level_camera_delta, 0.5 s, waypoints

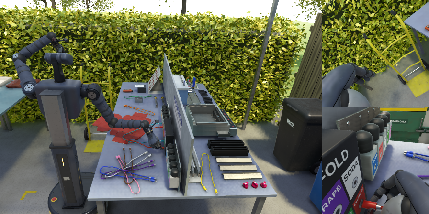R 45 1022 1325, 61 79 3, 5 0 -100, 2, tips 13 36 123, 17 60 125, 7 46 63, -10 43 55, -22 42 51. L -889 492 1927, 0 100 0, 6 0 -100, 96, tips 15 12 123, 21 -106 124, 4 -106 125, -13 -107 122, -28 -104 102. Base. Camera 1081, 2 45 89, 100 -4 0

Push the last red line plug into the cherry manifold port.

R495504501500506500498t499501500i500499500m500500500r500500500l501499500 L502500500500500500500 B500500500
